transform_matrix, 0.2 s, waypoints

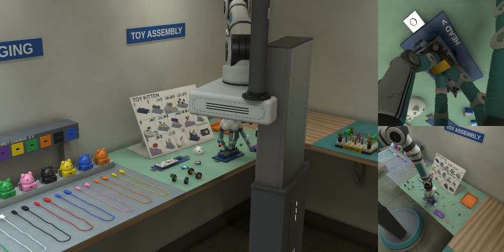R 267 -394 45, 0 0 -100, 23 97 0, 15, tips 0 -17 148, 96 -31 142, 8 13 147, -8 12 147, -89 -29 145. Base. Camera -549 1533 811, 45 -84 -30, -88 -47 0
matrix: -0.974 0.226 -0.003 0.267 0.226 0.974 0.003 -0.394 0.003 0.002 -1.000 0.045; gripper: 0.015; thumb: 0.000 -0.017 0.148; index: 0.096 -0.031 0.142; middle: 0.008 0.013 0.147; ring: -0.008 0.012 0.147; little: -0.089 -0.029 0.145
base: 0.000 0.000 0.000

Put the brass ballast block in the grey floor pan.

gripper: 0.016; thumb: 0.000 -0.017 0.147; middle: 0.008 0.013 0.146; ring: -0.009 0.013 0.147
